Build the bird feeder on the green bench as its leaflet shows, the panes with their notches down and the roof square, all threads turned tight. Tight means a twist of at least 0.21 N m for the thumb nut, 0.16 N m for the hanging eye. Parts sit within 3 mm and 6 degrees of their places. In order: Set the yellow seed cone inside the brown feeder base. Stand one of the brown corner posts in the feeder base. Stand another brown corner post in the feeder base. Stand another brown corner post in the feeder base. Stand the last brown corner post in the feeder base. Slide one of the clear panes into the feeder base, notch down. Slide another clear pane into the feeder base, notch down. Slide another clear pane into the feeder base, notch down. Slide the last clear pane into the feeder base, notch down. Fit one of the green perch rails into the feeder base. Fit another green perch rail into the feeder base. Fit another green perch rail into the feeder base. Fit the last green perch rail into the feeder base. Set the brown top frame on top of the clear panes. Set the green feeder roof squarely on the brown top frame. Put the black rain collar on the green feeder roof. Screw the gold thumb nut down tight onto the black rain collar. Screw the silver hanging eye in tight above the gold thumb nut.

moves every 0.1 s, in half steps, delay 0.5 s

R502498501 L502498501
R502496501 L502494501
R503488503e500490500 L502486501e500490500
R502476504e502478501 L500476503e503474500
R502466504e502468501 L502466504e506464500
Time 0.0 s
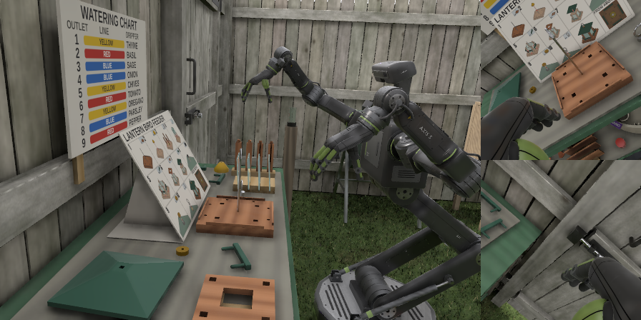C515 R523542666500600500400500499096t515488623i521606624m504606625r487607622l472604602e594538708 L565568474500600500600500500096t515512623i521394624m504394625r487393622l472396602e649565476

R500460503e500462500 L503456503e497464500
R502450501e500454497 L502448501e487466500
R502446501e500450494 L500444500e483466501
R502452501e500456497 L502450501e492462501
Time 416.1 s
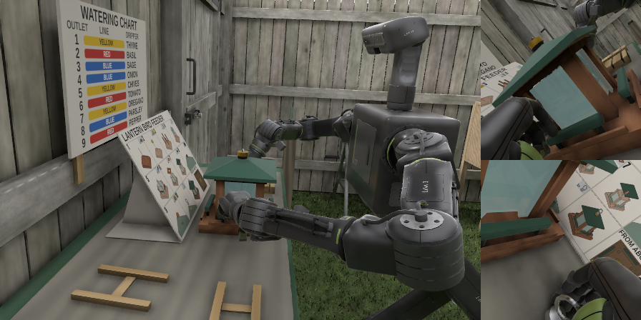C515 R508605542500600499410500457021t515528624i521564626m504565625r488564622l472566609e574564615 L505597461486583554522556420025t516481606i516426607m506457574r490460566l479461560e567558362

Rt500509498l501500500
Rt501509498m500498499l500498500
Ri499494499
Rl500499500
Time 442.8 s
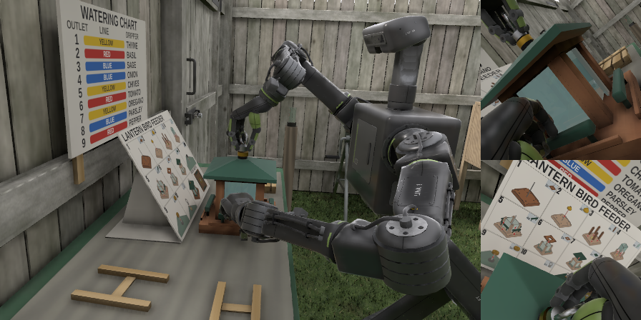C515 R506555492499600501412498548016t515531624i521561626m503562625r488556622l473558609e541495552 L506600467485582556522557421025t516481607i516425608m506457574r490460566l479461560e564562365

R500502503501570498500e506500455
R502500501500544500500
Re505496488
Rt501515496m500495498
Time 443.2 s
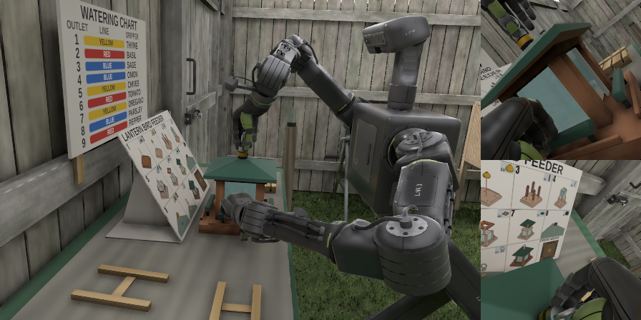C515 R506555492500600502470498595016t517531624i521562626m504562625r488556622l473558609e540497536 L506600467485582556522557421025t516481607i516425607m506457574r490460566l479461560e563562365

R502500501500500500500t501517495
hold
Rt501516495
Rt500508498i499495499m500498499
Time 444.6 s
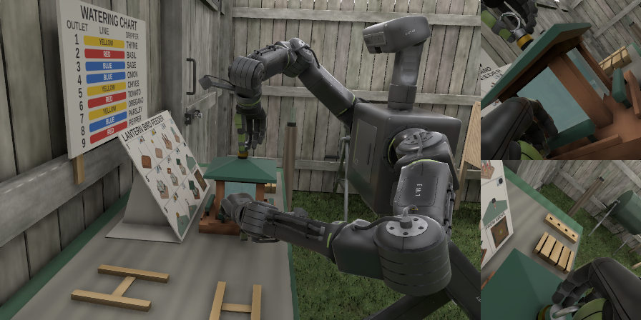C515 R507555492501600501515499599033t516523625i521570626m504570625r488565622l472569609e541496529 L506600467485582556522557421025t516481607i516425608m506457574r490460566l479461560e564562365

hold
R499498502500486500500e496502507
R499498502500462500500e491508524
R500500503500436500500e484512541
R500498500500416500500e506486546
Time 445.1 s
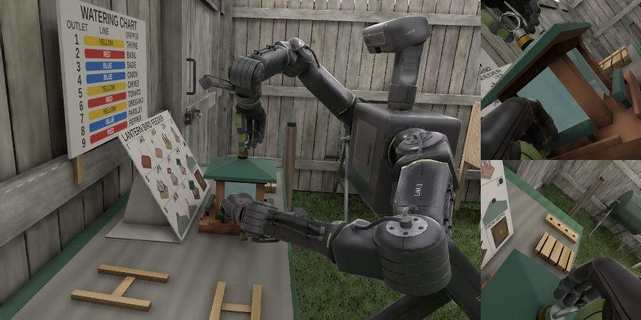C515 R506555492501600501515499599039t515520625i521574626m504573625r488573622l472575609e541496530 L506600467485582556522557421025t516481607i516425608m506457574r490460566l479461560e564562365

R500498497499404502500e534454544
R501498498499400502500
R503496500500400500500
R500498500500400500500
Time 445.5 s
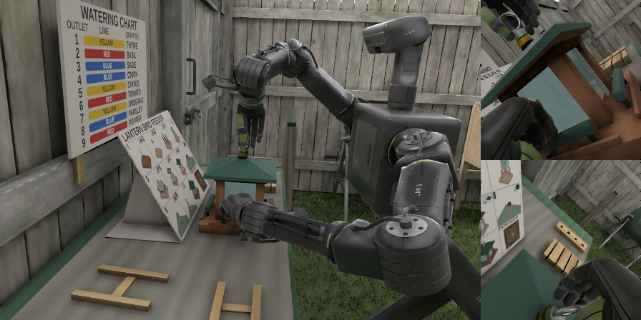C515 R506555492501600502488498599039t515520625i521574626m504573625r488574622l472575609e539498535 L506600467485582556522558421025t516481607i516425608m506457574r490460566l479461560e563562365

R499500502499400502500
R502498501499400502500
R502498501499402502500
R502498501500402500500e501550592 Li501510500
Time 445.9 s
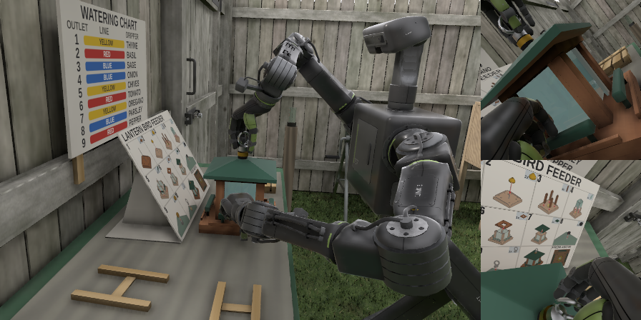C515 R506555492500600502424499565039t515520625i521574626m504573625r488574622l472575609e543492548 L506600467485582556522558421025t516481607i516425608m506457574r490460566l479461560e563562365

R500498503500402500500
R500498503499400502500
R499500504499402502500
R497500503500404500500e480580533
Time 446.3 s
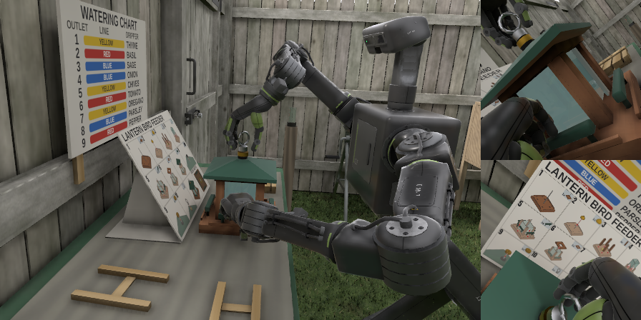C515 R507555491499600501400499495039t515520625i521573626m504573625r488574622l472575609e543499569 L506600467485582556522557421025t516481607i516425607m506457574r490460566l479461560e564562365

R497500503500406500500
R497502503500406500500
R497502503500404500500
R499502502500400500500
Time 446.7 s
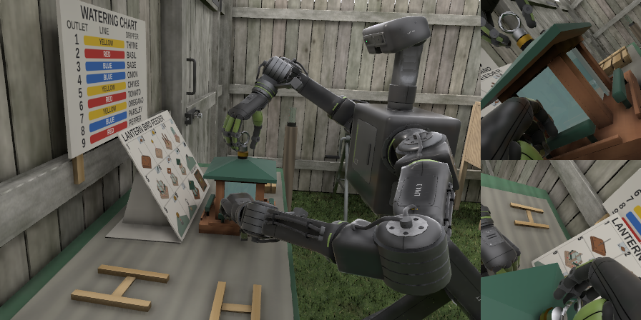C515 R507555491498600501424499435039t515520625i521574626m504573625r488574622l472575609e542509581 L506600467485582555522557421025t516481607i516425607m506457574r490460566l479461560e564562365

R499502502500400500500t500507500i500494500m500495500r500495500l500495500
R500502500502400501500
R502500501502408501500t500507500i500494500m500495500r500495500l500495500e470504423
R502500501502426501500t500506500i500494500m500495500r500495500l500495500
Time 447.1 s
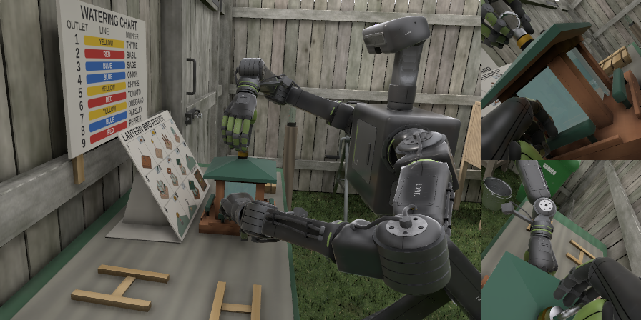C515 R507555492499600500485499401039t515520625i521573626m504573625r488574622l472575609e537524584 L506600467485582555522557421025t516481607i516425607m506457574r490460566l479461560e564562365

R499500502502450501500t500505500i500494500m500495500r500495500l500495500
R500500500502476501500t500500499i500494500m500495500r500495500l500494500
Ri500494500m500495500r500495500l500494500
Ri500499499m500495500r500495500l500494500
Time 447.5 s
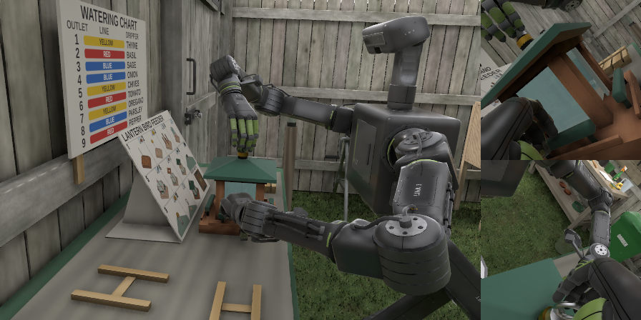C515 R507555492500600498556498417028t515526625i521568626m504569625r488569622l472571609e529533572 L506600467485582555522557421025t516481607i516425607m506457574r490460566l479461560e564562365

Rm500495500r500495500l500494500
Rt500506499i499495499m500500499r500494500l500495500
Rt500512497i499492498m500499498
Rt500513497i499491498m500498498
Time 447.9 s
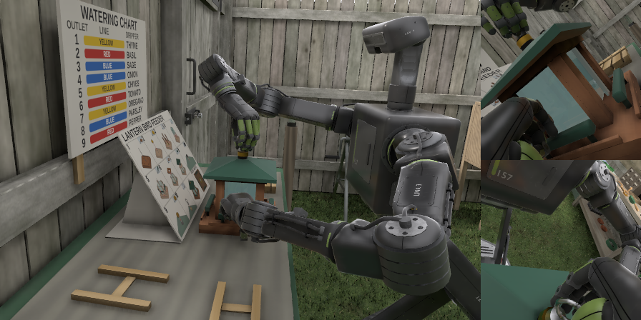C515 R507555492500600498579499438019t516527625i521561626m504562625r488562622l472563609e526533561 L506600467485582555522557421025t516481607i516425607m506457574r490460566l479461560e564562365

R499500502500512500500m500497499
R499498502498532499500
R500498500498556499500t501512497i500491497m500496499
R500498500500580500500t502514496i500490497e526490572
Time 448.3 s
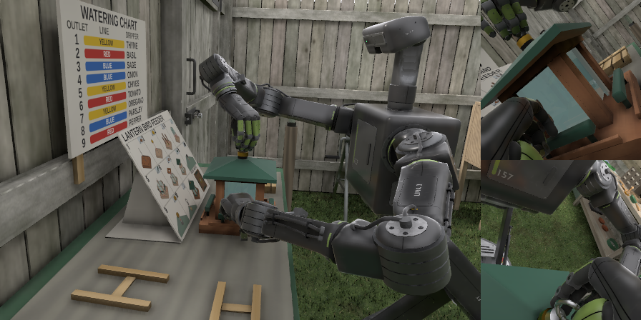C515 R507555492500600499579499438018t516528624i521560626m504561625r488555622l472557609e526533561 L506600467485582555522557421025t516481607i516425607m506457574r490460566l479461560e564562365

R498498499500596500500t502515496m500495498
R498498499498600499500t503516496i499490497 Li501510501
R498498499498598499500i498489496e541460560
R498498499498596499500t503516495
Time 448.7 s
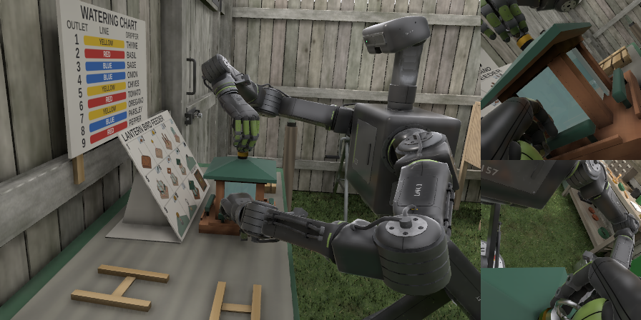C515 R507555492500600499567499426017t515529624i521560626m504562625r488555622l472556609e526533564 L506600467485582556522557421025t516481607i516425607m506457574r490460566l479461560e564562365

R498496499497596500500
R498498499498596499500
R498498499498596499500t502513497i499490497
R498498499501598498500t502514496i499489496
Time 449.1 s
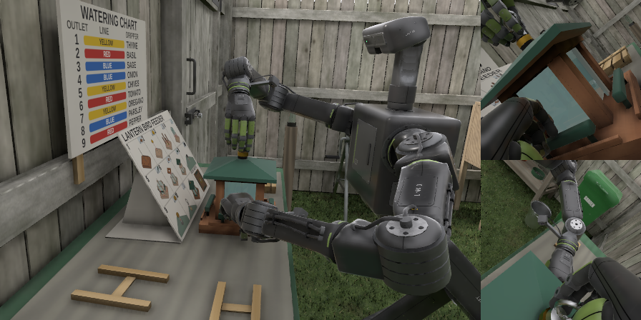C515 R507555492499600500494500400016t515530624i522560626m503561625r488555622l472556609e535528582 L506600467485582555522557421025t516481607i516425607m506457574r490460566l479461560e564562365

R500498500500600497500m501494497e508426444
R499498502498600499500t503515495
R499500502500602500500m501493497 Li501510500
R499500502501602498500e498448402
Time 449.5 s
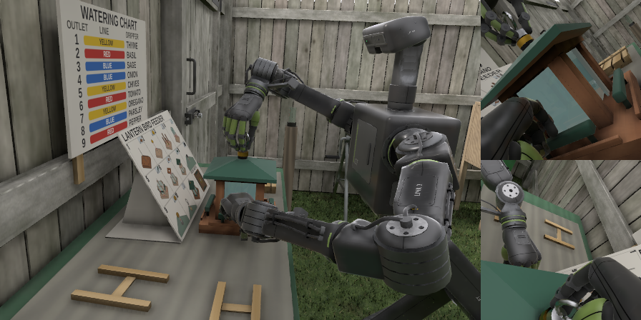C515 R507555492499600500437499423016t515530624i521560626m503562625r488555622l472556609e540518585 L506600467485582556522557421025t516481607i516425608m506457574r490460566l479461560e564562365

R500500503501602496500
R500500503501602496500
R500500503501600498500
R502502504501602498500e505484407
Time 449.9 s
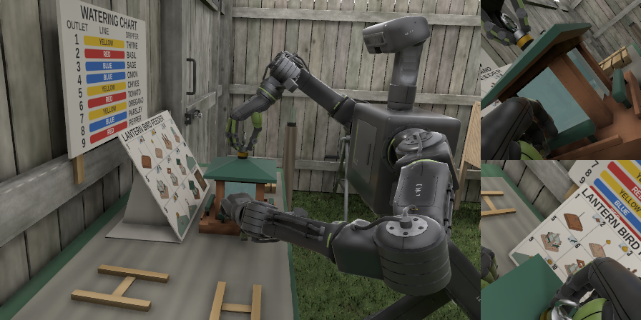C515 R506555491498600500400498496016t515530624i521560626m504562625r488555622l472556609e541501569 L506600467485582556522557421025t516481607i516425608m506457574r490460566l479461560e564562365

R502502504500602497500 Li501509500
R502502504500600497500e482528438
R502502504500594497500e485526446
R503502503500576497500e504504451
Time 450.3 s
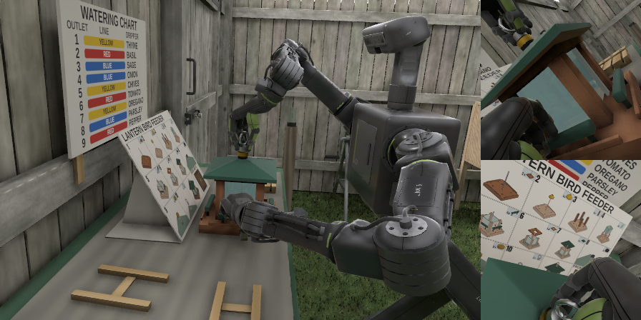C515 R506555492499600501424499565016t516530624i521560626m504562625r488555622l472556609e540496549 L506600467485582556522558421025t516481607i516425608m506457574r490460566l479461560e563562365

R504502501500554497500e511494462
R504500501500528497500
Rt500515496m500495498
hold
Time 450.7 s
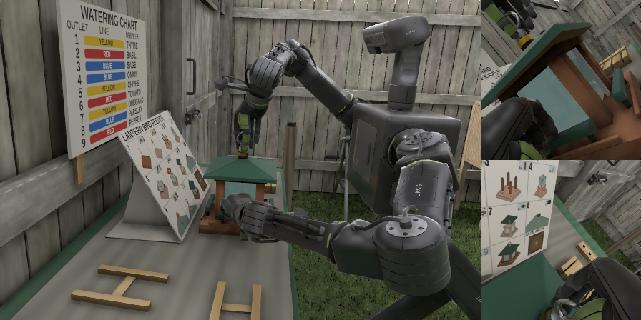C515 R506555492500600501481499598016t516530624i521560626m504561625r488555622l472556609e539497537 L506600467485582556522557421025t516481607i516425607m506457574r490460566l479461560e563562365

hold
Rt500510497i500493498m500497499
Rt500502500i500498500m500499500
Rt500498500i500502500m500502500r500502500l500502500
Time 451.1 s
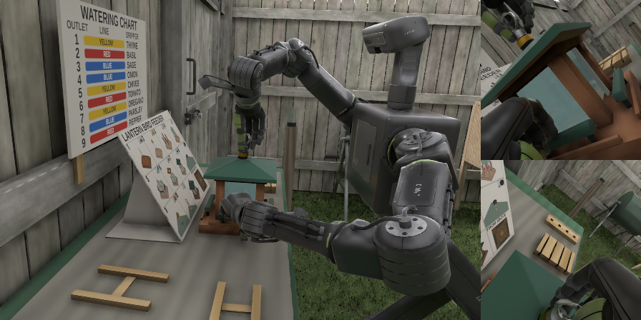C515 R506555492501600502515498599016t517530624i521560626m504561625r488555622l472556609e541497530 L506600467485582556522557421025t516481607i516425607m506457574r490460566l479461560e563562365

R503502500500500500500t500497500i499503500m500504500r500504500l500504500
Rt500494500i499509500m500507500r500509500l500509500
Rt499490500i500514499m500510500r500517500l500514500
R499500502498498499500t499494500i500511499l500510500
Rt499498500i500504499l500510500
Ri500499500
hold
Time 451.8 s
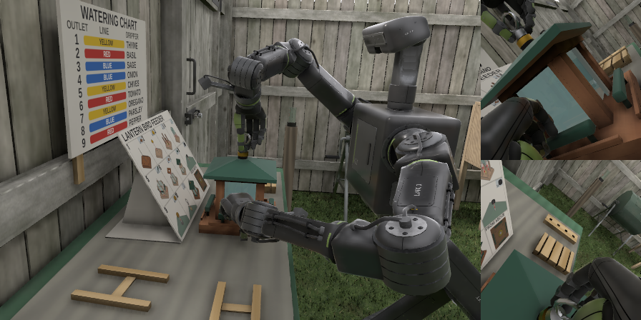C515 R506555492500600502515498599022t517527624i521563626m504564625r488558622l472559609e541497530 L506600467485582556522557421025t516481607i516425607m506457574r490460566l479461560e563562365

R502498501
hold
R500498503500494500500
R499500502500472500500e494504516
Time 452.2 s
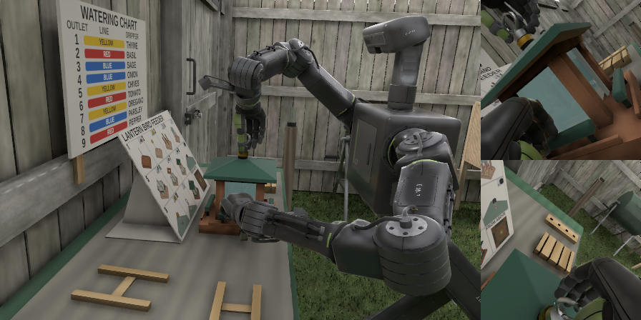C515 R506555492501600501514498599039t516520624i521574625m504573625r488573622l472575610e540497530 L506600467485582555522557421025t516481607i516425607m506457574r490460566l479461560e563562365

R500500500500448500500e485512534
R500498500499424502500
R500498500499408502500e525462545
R500498500500400500500e536454551
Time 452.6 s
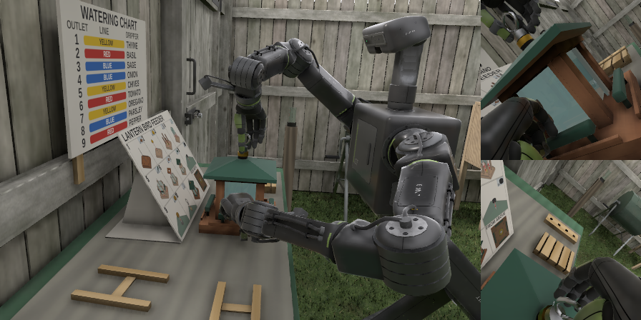C515 R507555492501600501514498599038t516520624i521573625m504573625r488573622l472576609e540497530 L506600467485582556522557421025t516481607i516425607m506457574r490460566l479461560e563562365

R501496498502400501500 Li501509501
R501498498499400502500
R502498501499400502500
R500498503500400500500
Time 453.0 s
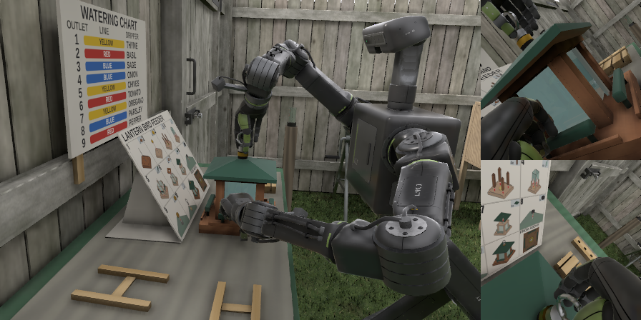C515 R506555492500600501469499595038t516520624i521573625m504573625r488573622l472576609e539497536 L506600467485582556522557421025t516481607i516425607m506457574r490460566l479461560e563561365

R502498501500402500500
R502500501499400502500
R500498503499402502500
R499498504500402500500e500562578
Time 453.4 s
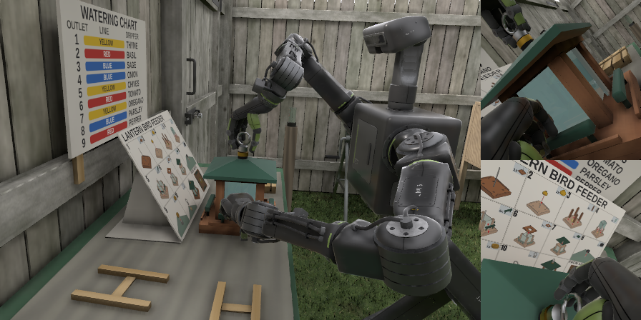C515 R507555492499600502412499548038t516520624i521573625m504573625r488573622l472576609e543492550 L506600467485582556522557421025t516481607i516425608m506457574r490460566l479461560e563562365

R500500503500402500500
R499500502500402500500
R497500503498406499500e474588522
R496500505498406499500 Li501510500
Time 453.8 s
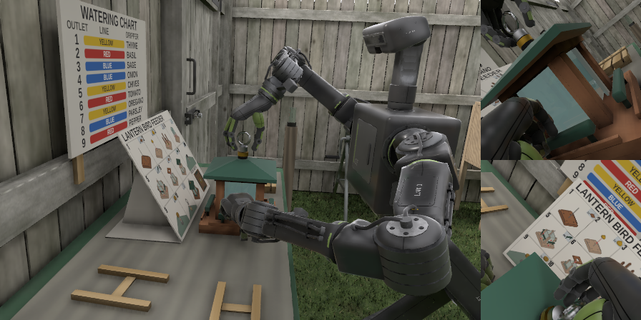C515 R507555491498600501403499475038t516520624i521573625m504573625r488573622l472576609e543501571 L506600467485582556522557421025t516481607i516425608m506457574r490460566l479461560e564562365

R496502505500404500500
R499502502500402500500
R500502500500402500500t499506500i500495500m500496500r500495500l500496500
R499502502502400501500
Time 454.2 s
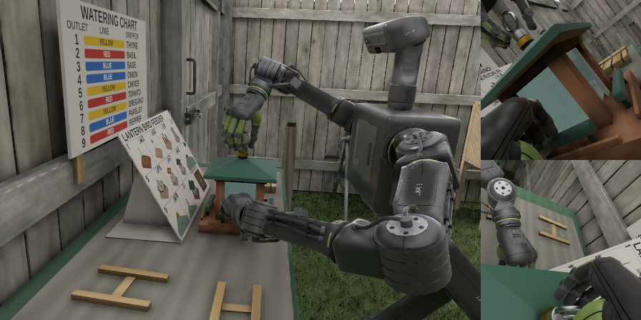C515 R507555492498600500453499412038t516520624i521573625m504573625r488573622l472576609e540520585 L506600467485582555522557421025t516481607i516425608m506457574r490460566l479461560e564562365

R499500502502402501500t500505500i500495500m500495500r500495500l500496500e466510419
R500500500500418500500t500504500i500495500m500495500r500495500l500495500
R500500500502440501500t500504500i500495500m500496500r500495500l500495500
R500502503502466501500t500504500i500495500m500495500r500494500l500495500
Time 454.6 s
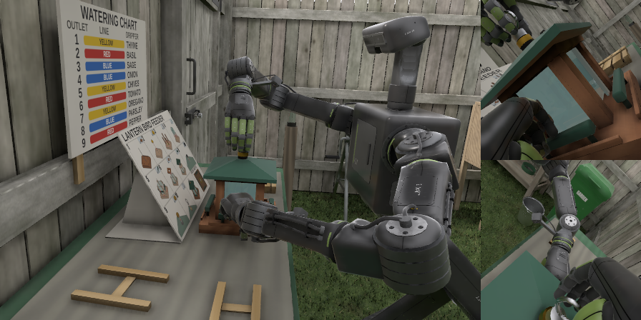C515 R507555492500600499524499403035t515522624i521572625m504572625r488572622l472575610e532532578 L506600467485582555522557421025t516481607i516425607m506457574r490460566l479461560e564562365

Rt500499500i500495500m500495500r500494500l500494500
Ri500495500m500495500r500494500l500494500
Ri500497500m500495500r500494500l500494500 Li501509501
Rt500508498i500497499m501499499r500497500
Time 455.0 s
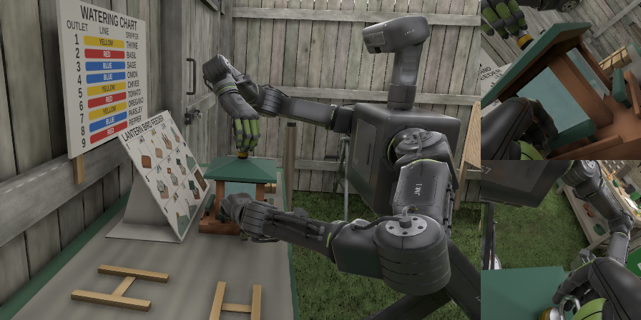C515 R507555492500600498575498434023t515527625i521565625m504566625r488565622l472568610e526534563 L506600467485582556522557421025t516481607i516425607m506457574r490460566l479461560e564561365

Rt501514497i500495498m501499499
R499500502t501517495i500493497m500498498
R500498500500504500500t501515496m500496498
R500498500500522500500t500512497l500499500
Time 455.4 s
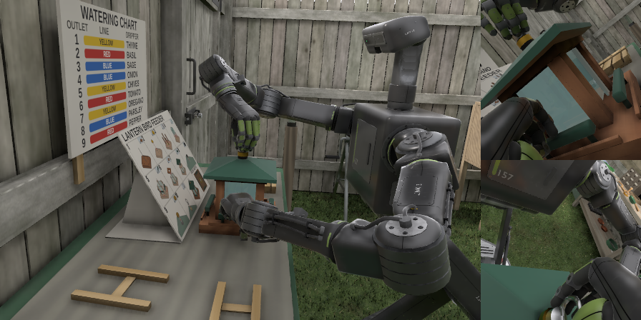C515 R507555492500600498579499438020t515526625i521561626m503561625r488558622l472562610e526534561 L506600467485582555522557421025t516481607i516425607m506457574r490460566l479461560e564561365

R501498498500546500500t500513497e514496546
R501498498500572500500t500511497i499494498
R500498500500592500500t501512497m500496499e533486579
R498496499498598499500
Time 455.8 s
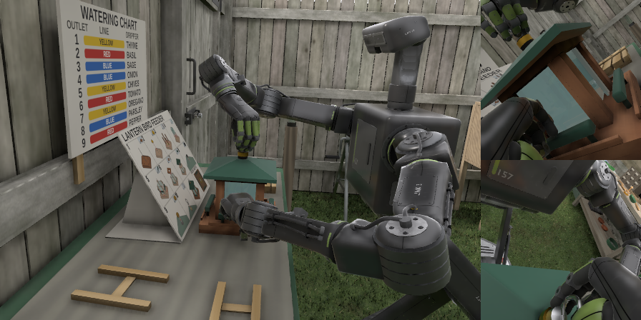C515 R507555492500600499578499437016t516530624i522560625m504562625r488556622l472559610e526534562 L506600467485582556522557421025t516481607i516425607m506457574r490460566l479461560e564562365

R498496499497600500500t502513497
R498496499497598500500t502514496i499492498m500494498e540456552
R498496499498596499500t502513496
R498496499498594499500t502511497i499493498m501495498
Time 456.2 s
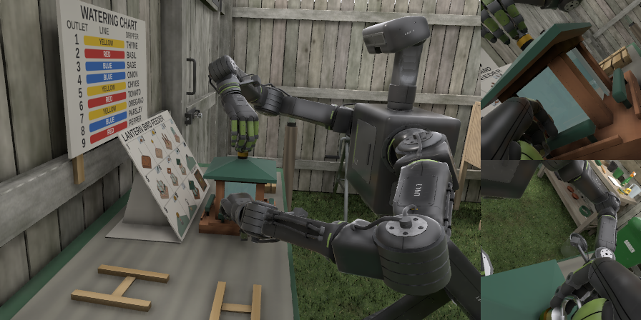C515 R507555492500600500547500411016t515529624i521560625m504562625r488556622l472558610e528533570 L506600467485582556522557421025t516481607i516425607m506457574r490460566l479461560e564562365

R498498499498596499500e524432494
R498498499498596499500
R500498500498598499500t501512497
R500498500500600497500t502513496i500491497m500494497e502432432
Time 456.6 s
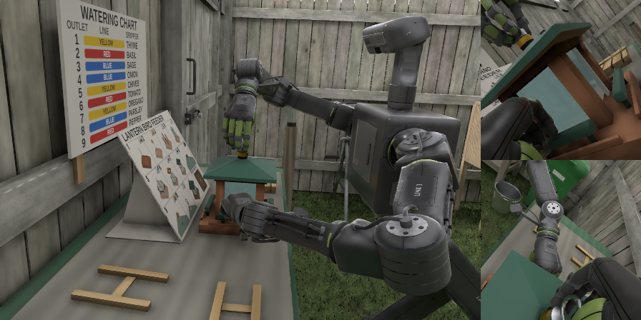C515 R507555492499600500466500406016t515530624i521561625m503562625r488556622l472558610e538523585 L506600467485582556522557421025t516481607i516425607m506457574r490460566l479461560e564562365

R500500500500602497500t502515496i499490497m500493497
R499500502501602498500m500492497 Li501510500
R499500502501602498500e498456402
R500500503501602498500t502515495
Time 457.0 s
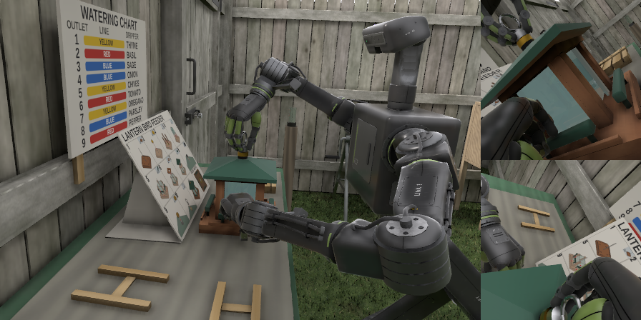C515 R507555492498600500412499452017t515530624i521561626m504563626r488556622l472558610e541509580 L506600467485582556522557421025t516481607i516425608m506457574r490460566l479461560e564562365

R500500503501602498500t502513496m501493498
R502502504500600497500t502514496e498490409
R502502504500600497500t502515495i500489496e509484414
R502502504500602497500t501515495m500493497e489516429
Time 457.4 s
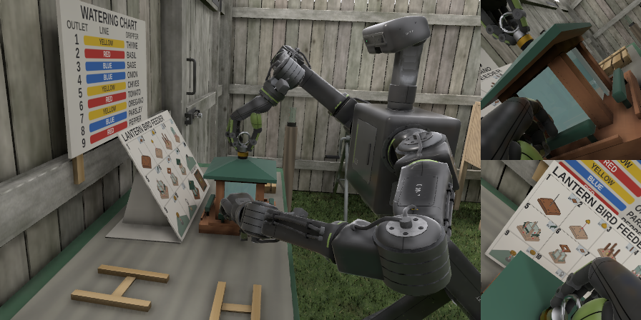C515 R506555491499600501401499516016t515531624i521561626m504562625r488556622l472558610e541500566 L506600467485582556522557421025t516481607i516425607m506457574r490460566l479461560e564562365

R502502504500600497500
R502502504500584497500e494516451
R503502503500564497500e510494456
R504500501498540499500i499492497m500495498
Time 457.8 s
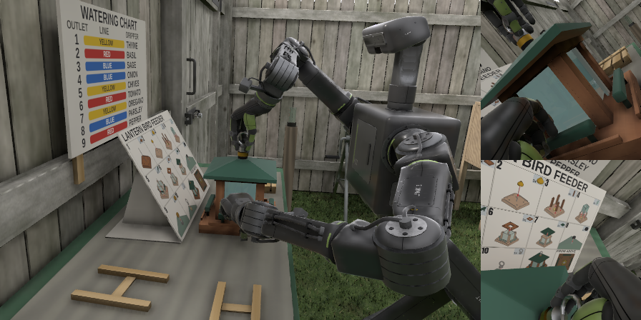C515 R506555492499600501448498585016t516530624i521561626m504562625r488556622l472558610e541494542 L506600467485582556522557421025t516481607i516425607m506457574r490460566l479461560e563562365

hold
hold
Rt500514496
Rt500506498i499497499m500498499
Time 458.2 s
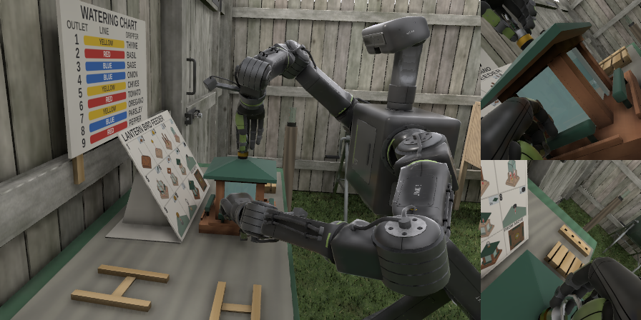C515 R506555492500600502508498600015t516530624i522560625m504561625r488556622l472558610e540497531 L506600467485582556522557421025t516481607i516425607m506457574r490460566l479461560e563562365

Rt500499500i500501500m500501500r500501500l500501500
Rt500497500i500503500m500503500r500503500l500503500 Li501509501
Rt500496500i500504500m500505500r500505500l500505500
Rt499490500i500512500m500510500r500512500l500516500
Rt499493500i499512500l499514500
Ri499507500r500510500l500509499
Ri499501500m501502500r500506500l500503499
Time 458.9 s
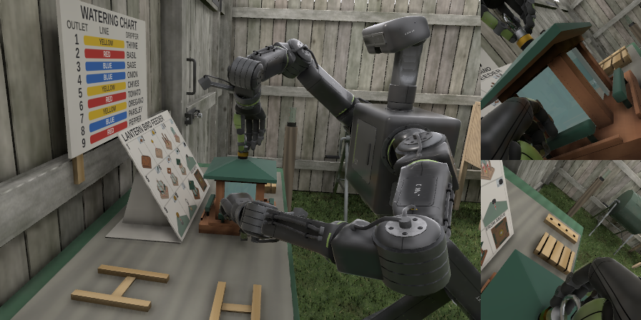C515 R506555492500600501515499599018t516529624i522561625m503562625r488557622l472559610e540497530 L506600467485582556522557421025t516481607i516425607m506457574r490460566l479461560e563562365

hold
Rl500501500
Rt500501500
R500500503501498498500
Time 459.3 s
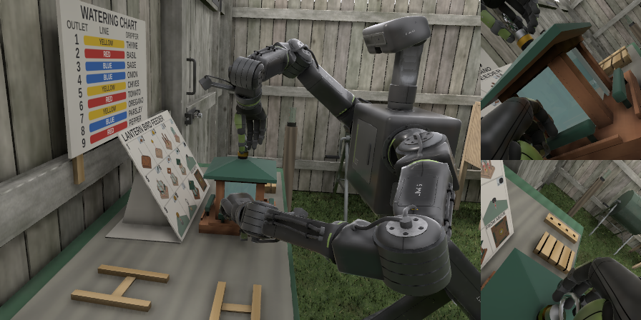C515 R507555492501600501515499599036t515521624i522572625m503571625r487567622l472573610e540497530 L506600467485582556522557421025t516481607i516425608m506457574r490460566l479461560e563562365

R500500503501482498500
R500498500500458500500e492504522
R500496500499432502500e487510544
R499498502499412502500e511478546
R500500500499402502500e534454547 Li501510500
